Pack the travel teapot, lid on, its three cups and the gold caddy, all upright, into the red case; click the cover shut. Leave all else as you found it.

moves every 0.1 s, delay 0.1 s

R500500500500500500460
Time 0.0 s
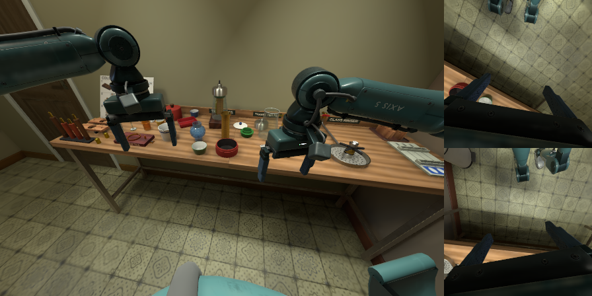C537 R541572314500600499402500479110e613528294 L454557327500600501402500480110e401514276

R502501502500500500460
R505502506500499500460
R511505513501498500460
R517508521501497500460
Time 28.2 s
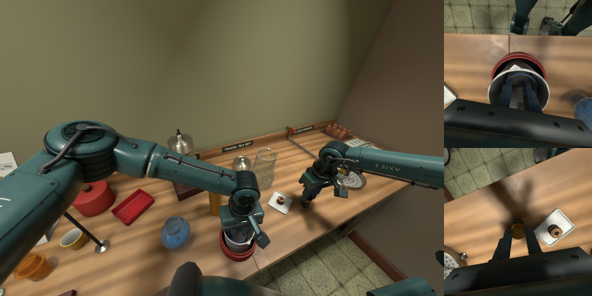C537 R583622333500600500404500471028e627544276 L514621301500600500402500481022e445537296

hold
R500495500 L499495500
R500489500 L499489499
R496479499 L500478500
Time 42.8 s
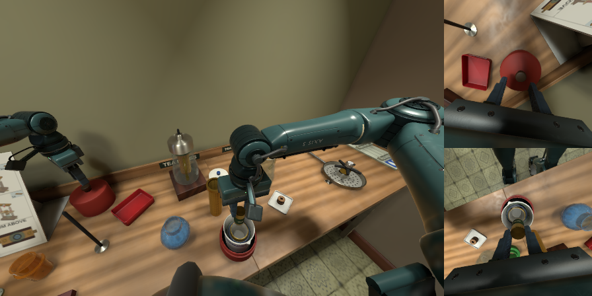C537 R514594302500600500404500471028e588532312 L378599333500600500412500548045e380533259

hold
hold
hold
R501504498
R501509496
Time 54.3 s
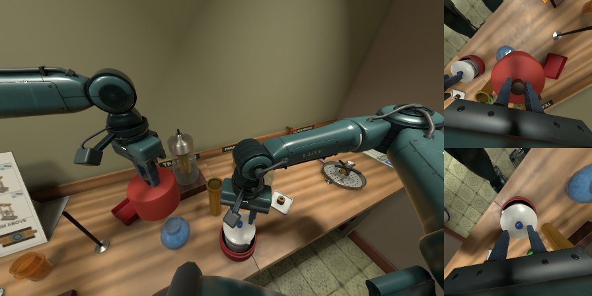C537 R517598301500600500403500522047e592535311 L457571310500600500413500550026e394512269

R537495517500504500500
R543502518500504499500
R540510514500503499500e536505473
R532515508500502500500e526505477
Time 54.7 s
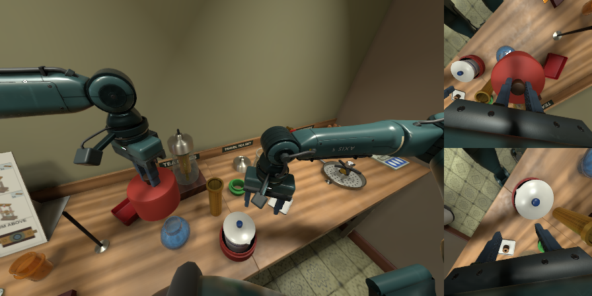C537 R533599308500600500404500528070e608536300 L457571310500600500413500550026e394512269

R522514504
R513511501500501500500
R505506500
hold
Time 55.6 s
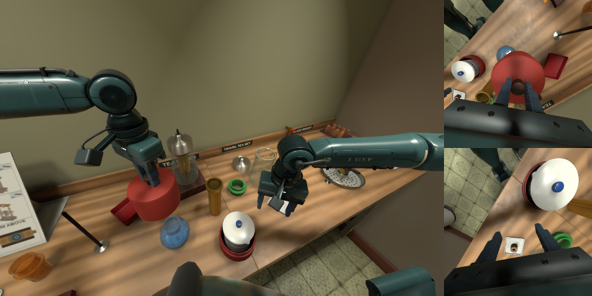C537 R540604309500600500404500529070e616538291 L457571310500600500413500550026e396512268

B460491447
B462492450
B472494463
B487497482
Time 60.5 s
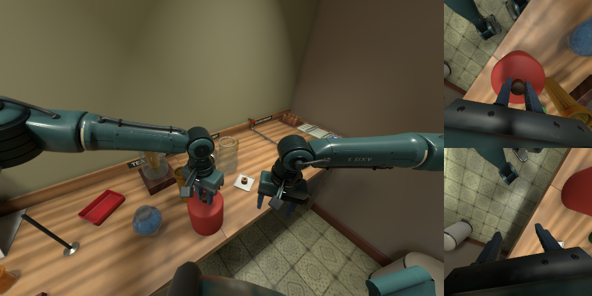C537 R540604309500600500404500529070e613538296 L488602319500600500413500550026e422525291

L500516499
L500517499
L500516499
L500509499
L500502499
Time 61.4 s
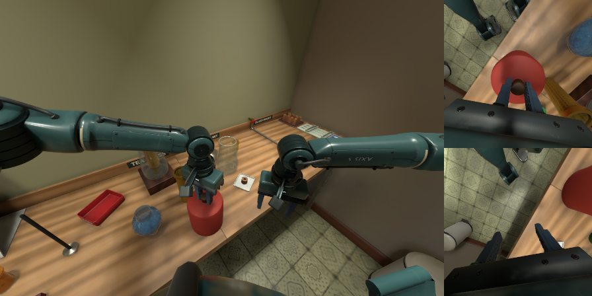C537 R540603309500600500404500529070e613538295 L488601318500600500413500550026e422525290

L500494500
hold
hold
hold
L500499500
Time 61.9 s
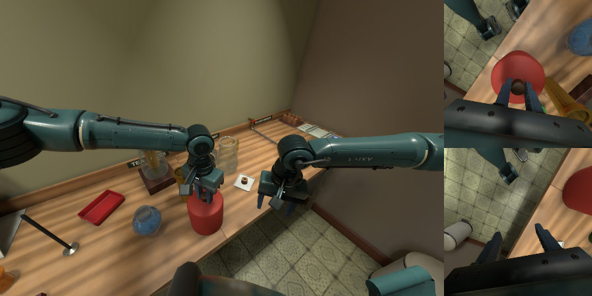C537 R540603309500600500404500529070e613538295 L488601318500600500413500550026e422525290

L500502500
L500502499
L501501499
hold
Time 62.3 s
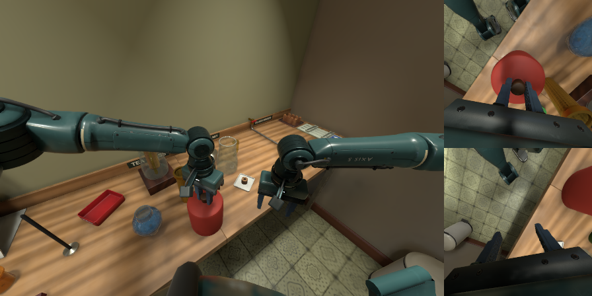C537 R540603309500600500404500529070e613538295 L488602318500600500413500550026e422526290

L500501500500500500518
hold
hold
hold
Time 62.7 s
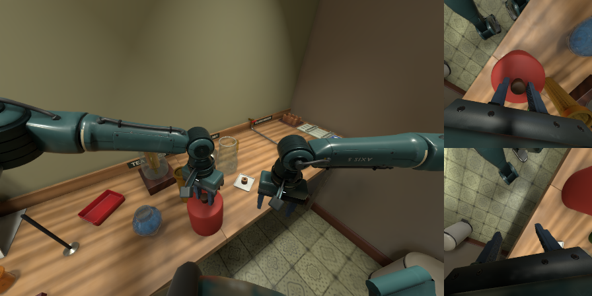C537 R540604309500600500404500529070e613538295 L488602319500600500413500550044e422526291

L500500499
L500495499e501494499
L500488500
L500478500
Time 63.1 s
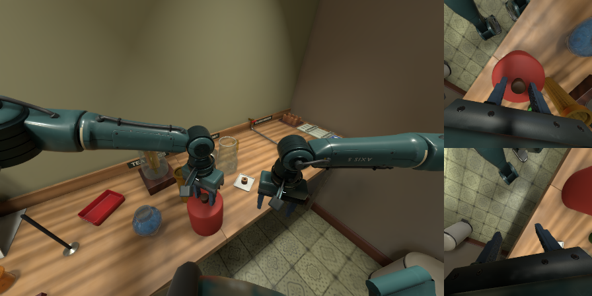C537 R540604309500600500404500529070e613538295 L488600318500600500413500550044e422524290

L498468498500500500526
L489463492
L480463484e477477483
L471464477
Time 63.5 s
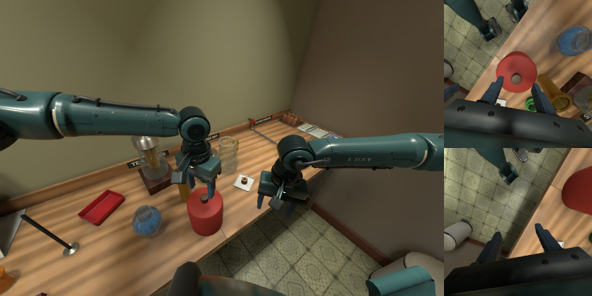C537 R540604309500600500404500529070e613538295 L484585315500600500413500550068e416516285

L468466473
L469472474
L474478478
L482485485
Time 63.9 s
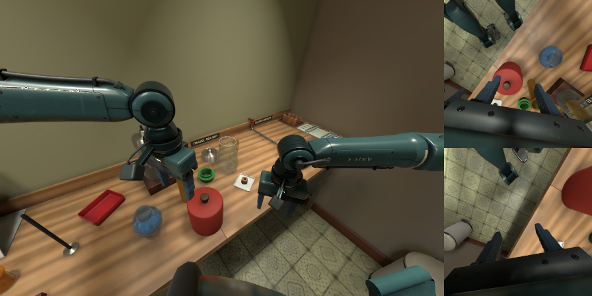C537 R540603309500600500404500529070e613538295 L471573304500600501413500550070e403510275

L489491491
L495497495
hold
L500500500
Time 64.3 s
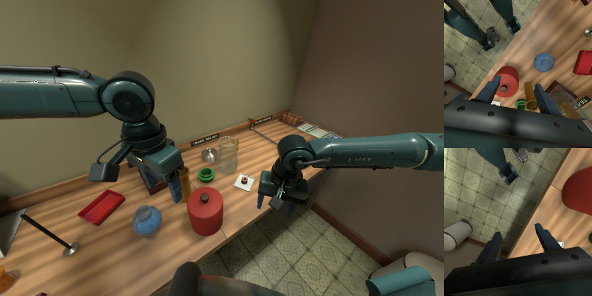C537 R540603309500600500404500529070e613538295 L468571302500600500413500550070e400509272

hold
hold
hold
hold
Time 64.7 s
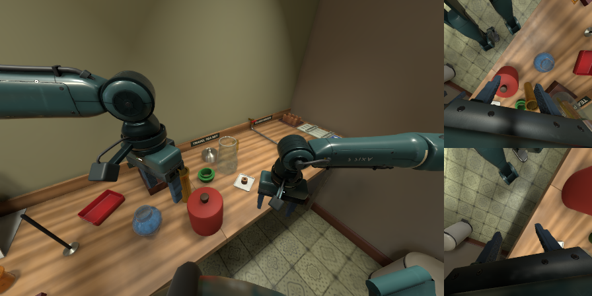C537 R540603309500600500404500529070e613538295 L468571302500600500413500550070e400509272

hold
hold
hold
hold
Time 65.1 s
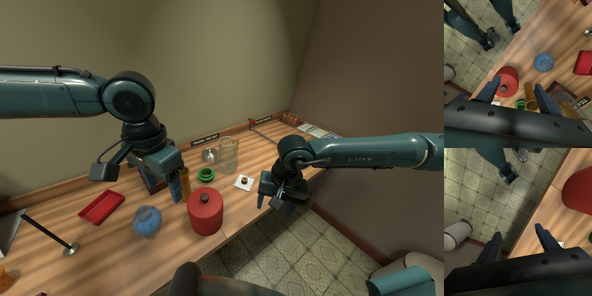C537 R540603309500600500404500529070e613538295 L468571302500600500413500550070e400509272

done
